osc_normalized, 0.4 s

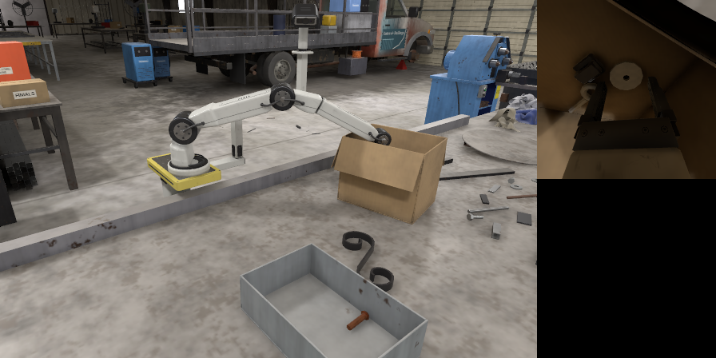R 473 486 938, -2 -7 -100, -70 -71 7, 59. Camera 1178 -471 1488, -73 55 -41, 60 80 0

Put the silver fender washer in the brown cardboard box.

[0.024, 0.011, 0.423, 0.000, 0.000, 0.000, -0.75]
